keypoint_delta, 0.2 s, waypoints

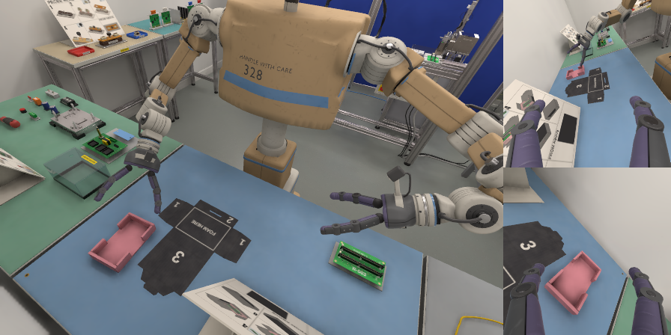R -295 547 412, -17 52 -84, -87 -48 -12, 126, tips 0 -74 146, 0 74 147. L 198 425 317, -87 43 26, 41 33 85, 126, tips 0 75 146, 0 -74 147. Base. Camera 682, 4 69 72, 100 -6 0

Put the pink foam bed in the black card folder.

R516515499504486489476550543t500500500i500500500 L500500500500500500500500500
